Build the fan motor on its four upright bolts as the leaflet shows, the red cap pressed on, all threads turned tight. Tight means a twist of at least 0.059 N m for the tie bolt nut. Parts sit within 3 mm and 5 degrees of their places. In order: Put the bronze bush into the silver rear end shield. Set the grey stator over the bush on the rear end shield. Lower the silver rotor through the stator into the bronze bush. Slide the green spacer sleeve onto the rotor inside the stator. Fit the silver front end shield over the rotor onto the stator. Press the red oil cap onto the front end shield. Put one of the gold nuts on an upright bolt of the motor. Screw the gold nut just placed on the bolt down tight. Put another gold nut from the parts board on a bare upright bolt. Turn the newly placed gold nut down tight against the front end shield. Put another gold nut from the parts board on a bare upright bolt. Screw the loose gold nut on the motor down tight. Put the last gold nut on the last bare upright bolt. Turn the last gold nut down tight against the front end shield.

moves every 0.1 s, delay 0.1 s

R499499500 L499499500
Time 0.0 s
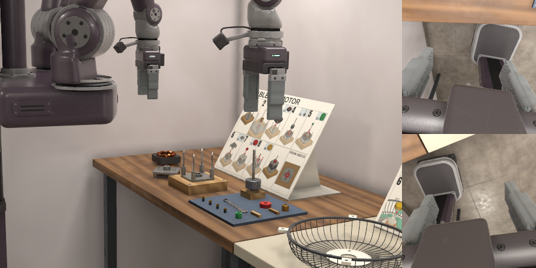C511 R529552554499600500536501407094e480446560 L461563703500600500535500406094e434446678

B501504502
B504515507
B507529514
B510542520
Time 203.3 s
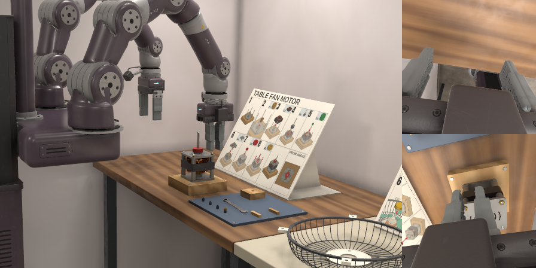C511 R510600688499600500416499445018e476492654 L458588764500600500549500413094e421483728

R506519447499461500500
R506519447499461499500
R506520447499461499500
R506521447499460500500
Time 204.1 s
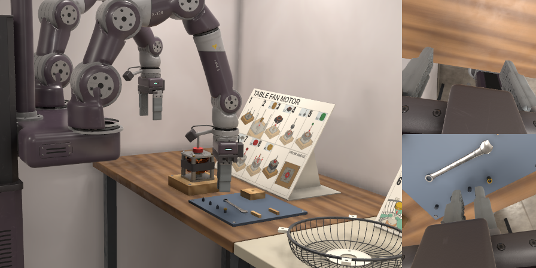C511 R515617644499600500523501403018e488496634 L458588764500600500549500413094e421483728

R501507489499483500500
R500502496
hold
hold
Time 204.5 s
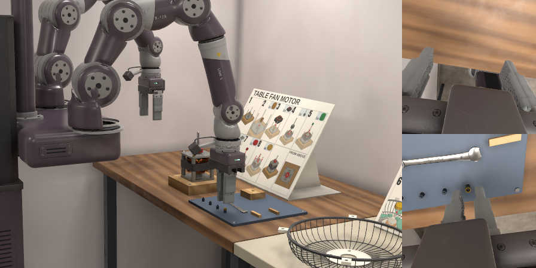C511 R516621638499600499550500413018e491499631 L458588764500600500549500413094e421483728

R499506500500500499500
R498512501500499499500
R499512501
R499509500
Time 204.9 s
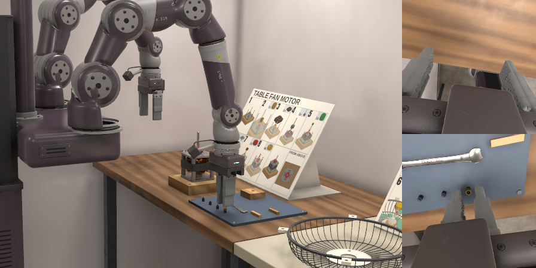C511 R515624638500600499550499413018e492501632 L458588764500600500549500413094e421483728

hold
hold
hold
R499500500500500500482
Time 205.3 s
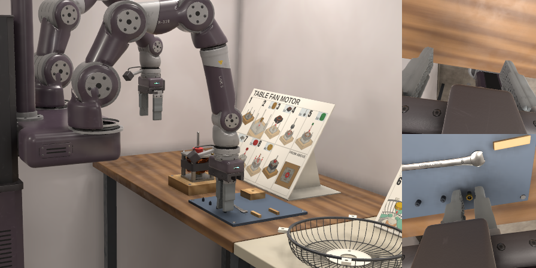C511 R515626638500600499550499413018e493503632 L458588764500600500549500413094e421483728

hold
hold
hold
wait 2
R499491500500495500500
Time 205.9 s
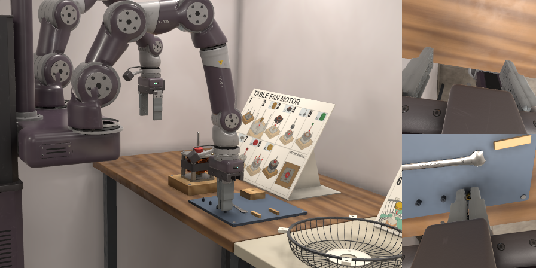C511 R515626638500600499550499413007e493503632 L458588764500600500549500413094e421483728

R497483501500488500500
R490479505500475500500
R482479511500461500500
R474480519500452500500
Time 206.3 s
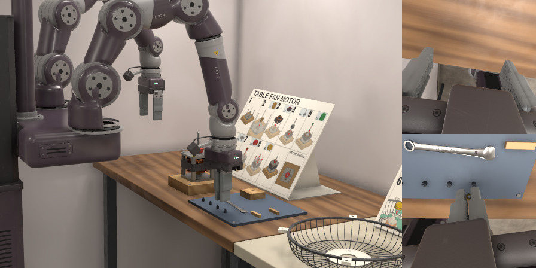C511 R513620640500600499572499431007e489498632 L458588764500600500549500413094e421483728

R468480526500446500500
R466481533500443501500
R466483538500444501500
R468484542500443501500
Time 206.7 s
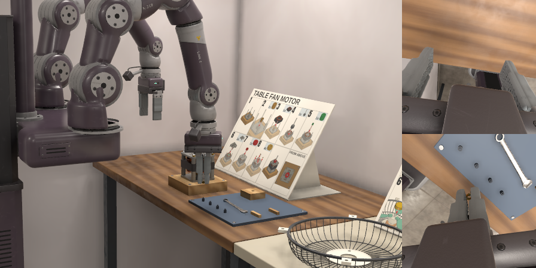C511 R500611652501600499600499505007e478490638 L458588764500600500549500413094e421483728

R472485545501443501500
R475486548501443501500
R479487550500443501500
R485488552500442501500
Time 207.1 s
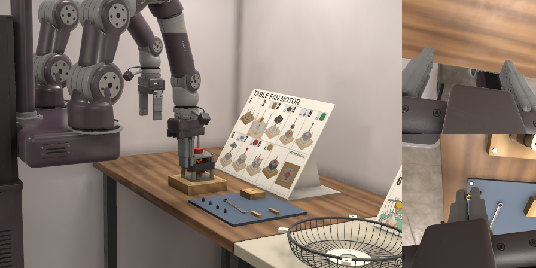C511 R488605672501600499562500578007e468486647 L458588764500600500549500413094e422483728

R490489552501443501500
R494491551501444501500
R498492548500445501500
R502495541500447500500
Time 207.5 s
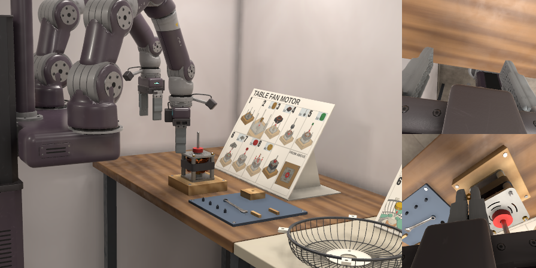C511 R485601694500600499481501598007e463487657 L458588764500600500549500413094e422483728

R504498533501453500500
R504501520501466500500
R502503509501478500500
R501502502501489500500
